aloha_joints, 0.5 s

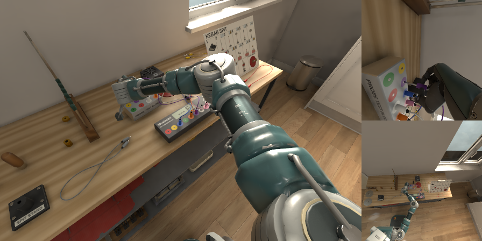R joints 86 26 -110 71 27 -55 33, 762 -172 99, 38 -67 -64, 87 49 0, 1, tips 16 34 106, 19 56 108, 6 45 63, -10 43 56, -22 42 51. Torso joints 641. Base. Camera 123 -42 599, 56 -33 -76, -51 -86 0
[1.508, 0.450, -1.926, 1.236, 0.471, -0.955, 0.575, 0.01, 0.016, 0.034, 0.106, 0.019, 0.056, 0.108, 0.006, 0.045, 0.063, -0.010, 0.043, 0.056, -0.022, 0.042, 0.051, 0.641, 0.000, 0.000, 0.000]

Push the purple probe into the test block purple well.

[1.504, 0.453, -1.925, 1.270, 0.457, -0.982, 0.591, 0.00, 0.020, 0.053, 0.096, 0.022, 0.038, 0.096, 0.006, 0.045, 0.062, -0.011, 0.044, 0.055, -0.021, 0.042, 0.050, 0.641, 0.000, 0.000, 0.000]
